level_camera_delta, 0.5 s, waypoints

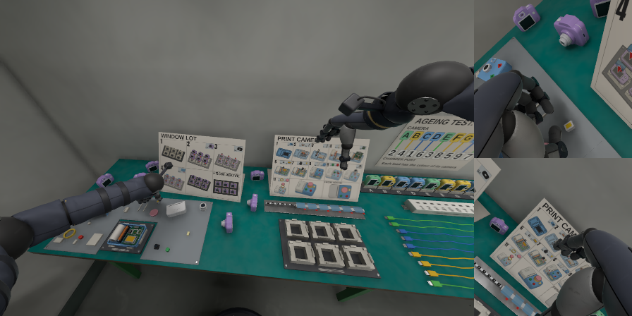R 261 270 347, 0 100 0, -11 0 99, 96, tips 15 -12 123, 21 106 124, 4 106 125, -13 107 122, -28 104 102. L -379 614 432, 4 99 11, 94 0 -33, 8, tips 17 -31 106, 18 -64 108, 6 -44 74, -10 -40 66, -22 -39 60. Base. Camera 657, 0 65 76, 100 0 0

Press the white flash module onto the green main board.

R500500499 L501510505500495500501t500500500i500500500m500500501r500500500l501500499 B500500500
